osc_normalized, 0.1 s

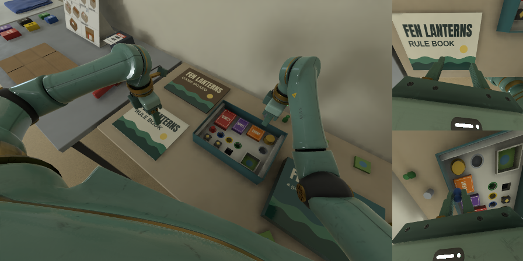R 537 -97 102, 0 0 -100, -95 31 0, 20. L 383 293 130, 0 0 -100, -50 -87 0, 60. Base. Camera 129 26 564, 49 20 -85, 37 -93 0

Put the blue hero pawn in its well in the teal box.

[-0.077, 0.158, 0.009, -0.003, 0.009, 0.013, 1.00, 0.000, 0.000, 0.000, 0.000, 0.000, 0.000, -0.09, 0.000, 0.000, 0.000]
